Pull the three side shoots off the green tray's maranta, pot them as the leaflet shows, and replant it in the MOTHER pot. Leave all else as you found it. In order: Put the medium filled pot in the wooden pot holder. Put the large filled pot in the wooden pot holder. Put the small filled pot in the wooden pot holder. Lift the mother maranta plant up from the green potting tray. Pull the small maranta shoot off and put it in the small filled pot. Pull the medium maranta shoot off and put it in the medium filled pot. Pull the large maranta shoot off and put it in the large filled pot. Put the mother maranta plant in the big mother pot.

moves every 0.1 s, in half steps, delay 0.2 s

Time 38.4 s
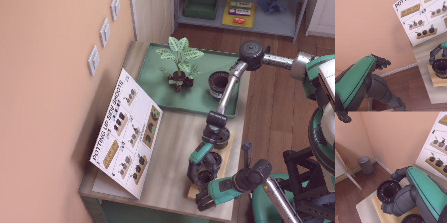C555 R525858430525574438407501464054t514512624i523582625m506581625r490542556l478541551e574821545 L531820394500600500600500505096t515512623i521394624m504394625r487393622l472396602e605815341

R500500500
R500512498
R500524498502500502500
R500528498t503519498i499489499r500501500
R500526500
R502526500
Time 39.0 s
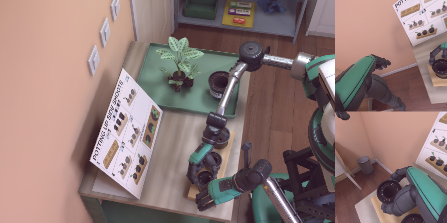C555 R524861429525575439407501463054t514512624i523582625m506581625r490542556l478541551e574822544 L531820394501600500600499505096t515512623i521394624m504394625r487393622l472396602e605815341

R502526500
R500524500
R500522500
R500512500
Rt501519497
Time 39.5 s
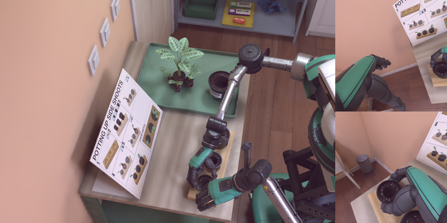C555 R524868429525575439407501464054t516512624i523582625m506580625r490543556l478541551e574826543 L531820394501600500600499505096t515512623i521394624m504394625r487393622l472396602e605815341

hold
hold
Rt500510499i500494499m500496499
Rt501500500i500499500m500499500
Rt500499500i500501500m500501500
R500496502t500499500i500502500m500502500
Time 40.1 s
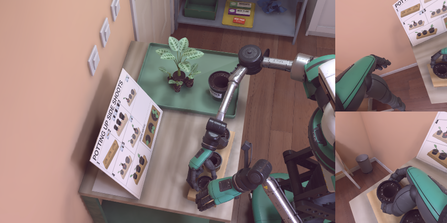C555 R524870429525575439407501464055t515511624i524583625m506581625r490543556l478541551e574826543 L531820394501600500600499505096t515512623i521394624m504394625r487393622l472396602e605815341

R498482511t500499500i500502500m500503500
R493464519t500498500i500503500m500503500
R488448526t500492500i500508500m500509500r500498503l500499503
R487442531t500486500i500512500m500514500r500497504
R489432530i500508500r500500505l501498506
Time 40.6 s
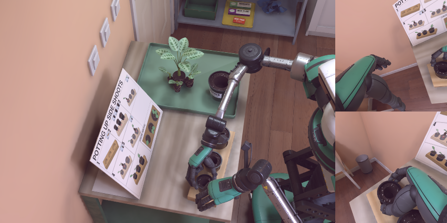C555 R523865432524575438407501464063t515508624i524586625m506585625r490543556l478541551e575823546 L531820394501600500600499505096t515512623i521394624m504394625r487393622l472396602e605815341

R489424528t500495500m500505500r500499504
R490418524t500501500r500500502l500500503
R492420522m500499500r500500502l500500502
R493440519r500500502e506474511
R493466519e506482509
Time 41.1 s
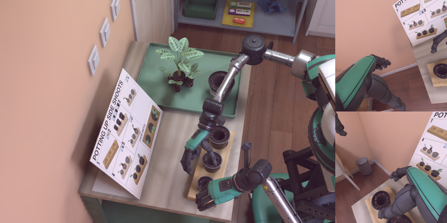C555 R521846439524575438407500464085t515497624i524596625m506597626r490541562l478539557e577816550 L531820394501600500600499505096t515512623i521394624m504394625r487393622l472396602e605815341

R494484511r500500502l501500501
Rr500500502
hold
hold
hold
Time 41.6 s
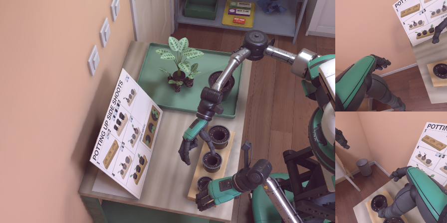C555 R519839442525575439407501463084t515497624i524596625m506597625r490541566l479539559e578814551 L531820394501600500600499505096t515512623i521394624m504394625r487393622l472396602e605815341

B499497500
B497491501
B494483502
R503498508 B492477502
B489471502
B487465503
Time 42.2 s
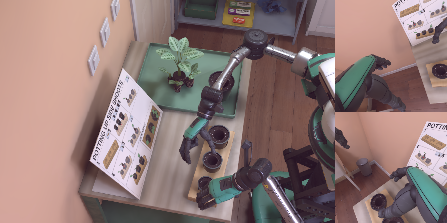C555 R521839446525575439407501463084t515497624i524596625m506597625r490541566l479539559e579814557 L532821397501600500600499505096t515512623i521394624m504394625r487393622l472396602e608815347

B486459504
B484455505
B483451505
B482448505
B481446505
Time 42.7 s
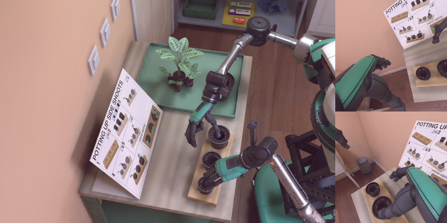C555 R527839465526575439408501462084t515497624i524596625m506597625r490541566l479539559e584814578 L539821417501600500600499507096t515512623i521394624m504394625r487393622l472396602e616815368

B480445505
B480444505
B480445505
B481446505
B482449505
